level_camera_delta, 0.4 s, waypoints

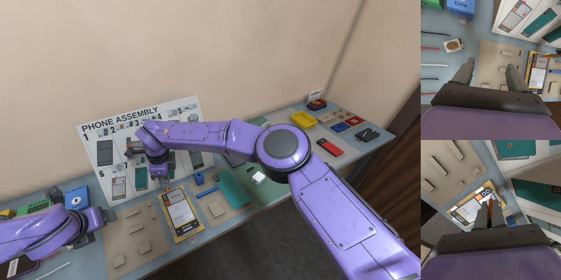R -153 557 413, 0 100 0, -8 0 100, 11. L -309 541 262, -8 87 48, 89 -15 43, 70. Base. Camera 1450, 0 66 75, 100 0 0

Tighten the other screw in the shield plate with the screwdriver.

R501503502500619500489 L500500501500500500500 B500500500
